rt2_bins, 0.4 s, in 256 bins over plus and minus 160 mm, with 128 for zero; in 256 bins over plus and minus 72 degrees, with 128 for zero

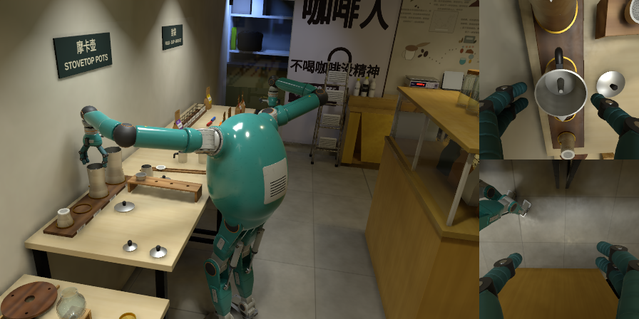R 196 -490 1107, -1 -1 -100, 58 -82 0, 100, tips 0 -60 145, 12 58 146, -12 58 147. L 448 522 1033, 1 0 -100, -92 -40 -1, 86, tips 0 52 145, 12 -51 147, -12 -50 146. Base. Camera -1048 1248 1734, 60 -70 -39, -75 -66 5

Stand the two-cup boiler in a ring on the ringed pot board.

0 128 128 128 128 128 128 51 128 128 128 128 128 128 128 128 128 100 77 145 128 128 157 107 128 126 128 128 132 128 128 131 128 128 128 128
